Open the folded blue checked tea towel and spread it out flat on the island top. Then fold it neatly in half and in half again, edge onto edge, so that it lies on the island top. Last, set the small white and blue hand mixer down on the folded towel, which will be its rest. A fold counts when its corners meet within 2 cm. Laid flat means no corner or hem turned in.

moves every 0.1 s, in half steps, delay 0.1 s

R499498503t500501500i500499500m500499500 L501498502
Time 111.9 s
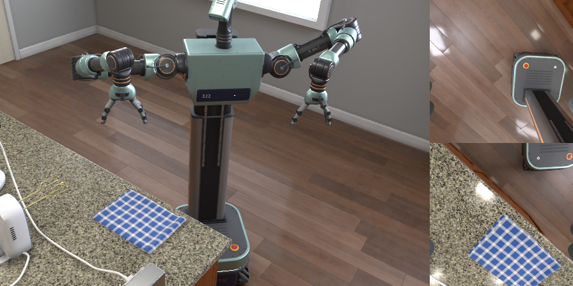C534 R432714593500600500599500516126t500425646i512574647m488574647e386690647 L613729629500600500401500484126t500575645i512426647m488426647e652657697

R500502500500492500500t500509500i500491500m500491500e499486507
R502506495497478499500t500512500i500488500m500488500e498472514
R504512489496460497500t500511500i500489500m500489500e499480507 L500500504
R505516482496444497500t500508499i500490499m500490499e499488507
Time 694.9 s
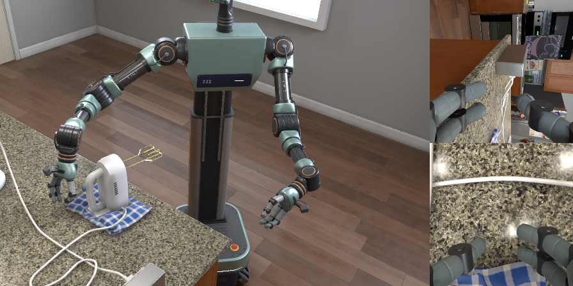C534 R384767539487593465419510557030t500476646i512523647m488523647e400716639 L559757516428524434480403486028t500523645i512478646m488478646e589737633

R511534504501496488500
R509526505501496493500
R509520505500498496500
R506510504
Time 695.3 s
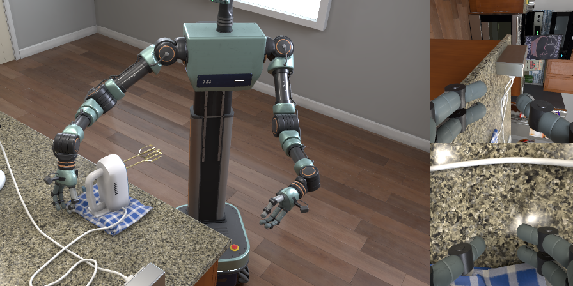C534 R386775539495594466418516556030t500476646i512523647m488523647e402719638 L559757516428524434480403486028t500523645i512478646m488478646e589737633

R504502503499500498500
hold
hold
hold
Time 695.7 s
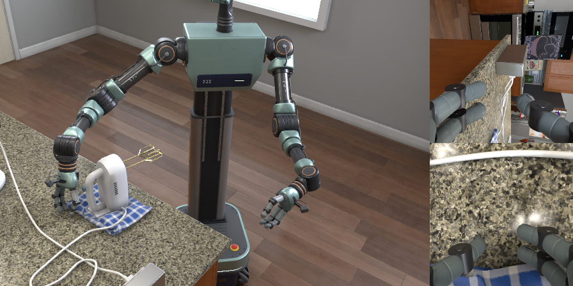C534 R387777539497594466418517555030t500476646i512523647m488523647e403720638 L559757516428524434480403486028t500523645i512478646m488478646e589737633

hold
R501494502
hold
R501496502
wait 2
R505510506
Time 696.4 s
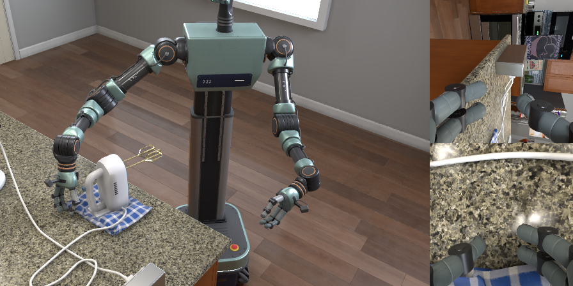C534 R386777539497594466418517555030t500476646i512523647m488523647e403720638 L559757516428524434480403486028t500523645i512478646m488478646e589737633

R507522510
R504520513
R503508514
R502500517
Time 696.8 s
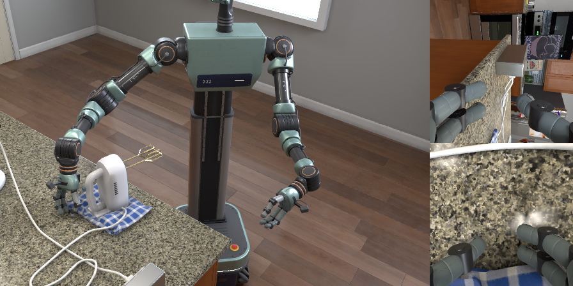C534 R387780540497594466418517555030t500476646i512523647m488523647e403721639 L559757516428524434480403486028t500523645i512478646m488478646e589737633

R500498518
R498498519
R496496520
R498496519
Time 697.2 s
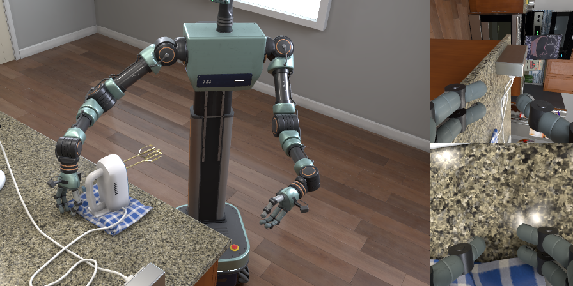C534 R387781543497594466418517555030t500476646i512523647m488523647e401720642 L559757516428524435480403486028t500523645i512478646m488478646e589737633

R498496519
R500498518
R501496515
R502498513
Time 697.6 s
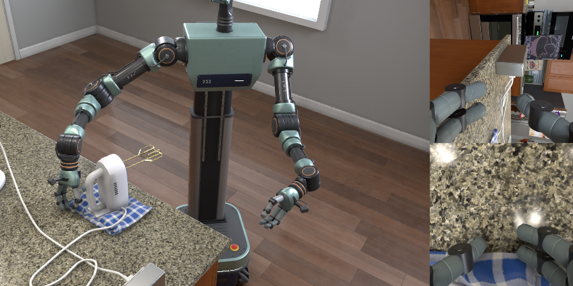C534 R386781546496594466418517555030t500476646i512523647m488523647e397717645 L559757516428524435480403486028t500523645i512478646m488478646e589737633

R501496506
R501492502
R499488498
R498480496
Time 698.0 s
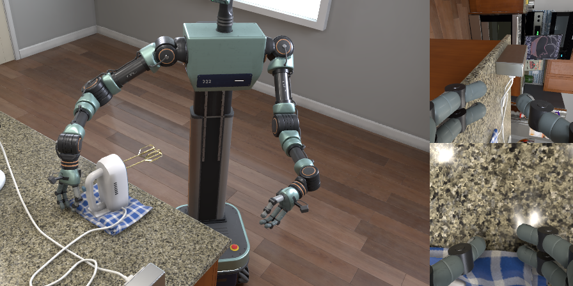C534 R386781547497594466419517555030t500476646i512523647m488523647e396715646 L559757516428524434480403486028t500523645i512478646m488478646e589737633

R499474494
R501466484
R501460475
R502458468
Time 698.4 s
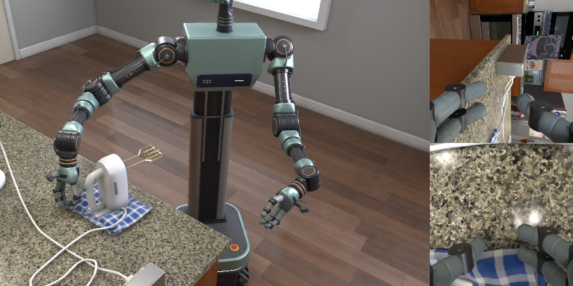C534 R385776545497594466418517555030t500476646i512523647m488523647e397715644 L559757516428524434480403486028t500523645i512478646m488478646e589737633

R500462469
R501476479
R502488495
hold
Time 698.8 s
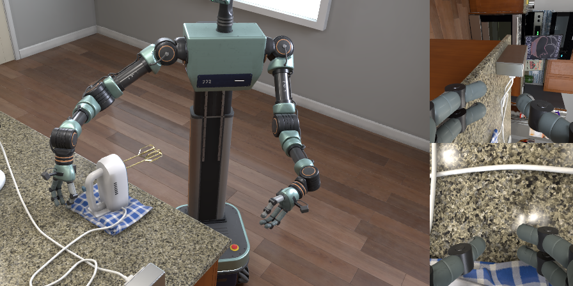C534 R385769538497594466418517555030t500476646i512523647m488523647e400716637 L559757515428524434480403486028t500523645i512478646m488478646e589737633

hold
hold
R502498504
R503504507
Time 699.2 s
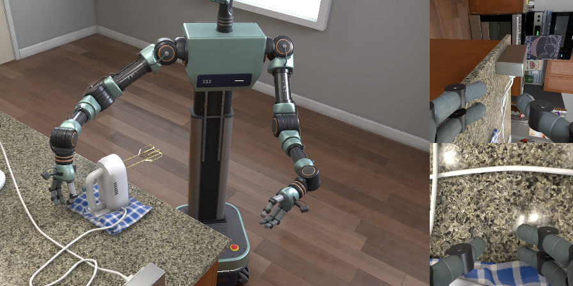C534 R385769538497594466418517555030t500476646i512523647m488523647e400716637 L559757516428524434480403486028t500523645i512478646m488478646e589737633

R507516514
R510526520501500502500
R510530526
R510530526
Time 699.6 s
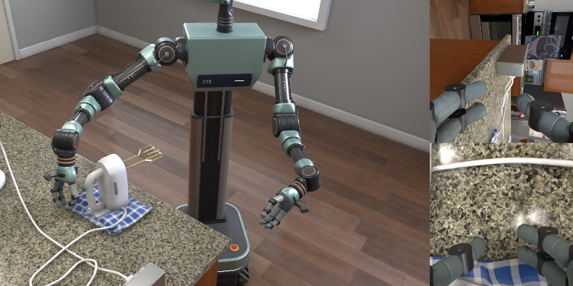C534 R386772540496594466418517555030t500476646i512523647m488523647e400717640 L559757516428524434480403486028t500523645i512478646m488478646e589737633

R510526522
R508516516
R504506509
hold
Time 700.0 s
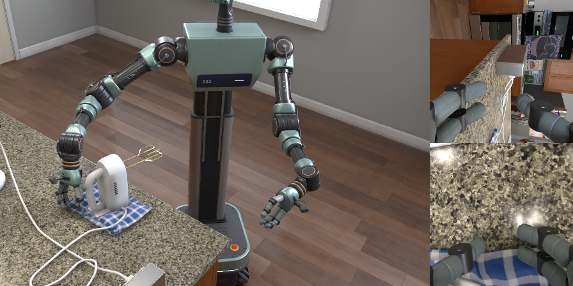C534 R388778545496594466418516555030t500476646i512523647m488523647e399718644 L559757516428524435480403486028t500523645i512478646m488478646e589737633

hold
hold
R502498504
R504500503499500498500
R504502503
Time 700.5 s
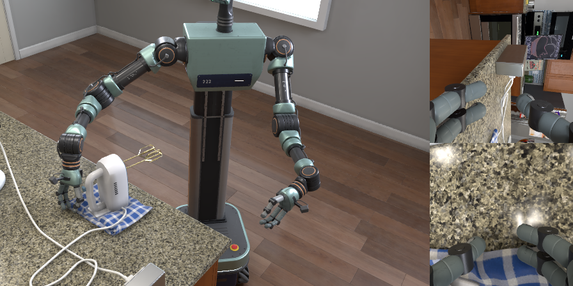C534 R388779545496594466418517555030t500476646i512523647m488523647e399718644 L559757516428524434480403486028t500523645i512478646m488478646e589737633

R502504504
R502502504
R502502504
hold
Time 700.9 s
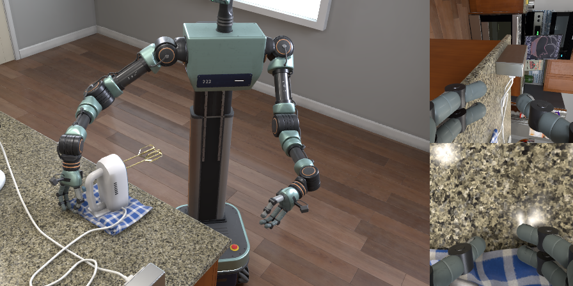C534 R388780545497594466419517555030t500476646i512523647m488523647e399718644 L559757516428524434480403486028t500523645i512478646m488478646e589737633

R501500502
hold
R502500504
hold
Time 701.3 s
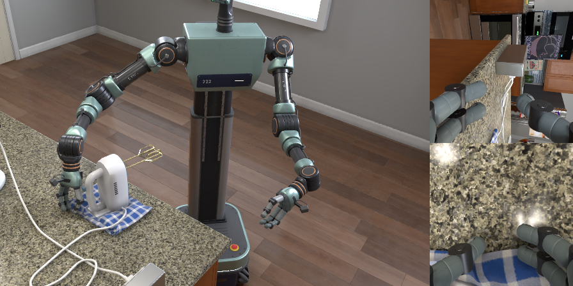C534 R388781545497594466419517555030t500476646i512523647m488523647e399719644 L559757516428524434480403486028t500523645i512478646m488478646e589737633

hold
R502500504
hold
R502496504
hold
R501498502
Rm500501500
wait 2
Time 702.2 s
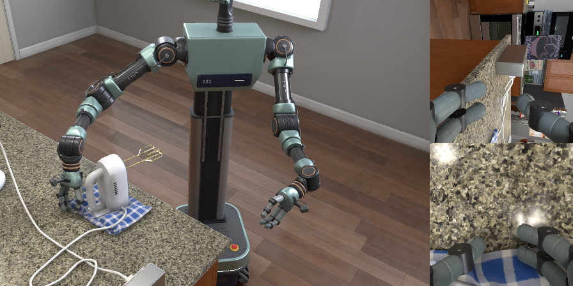C534 R388781545497594466419517555030t500476646i512523647m488523646e399719644 L559757516428524434480403486028t500523645i512478646m488478646e589737633

hold
R502498504
R501498506
R498498510m500502501
R497498512
R497498512
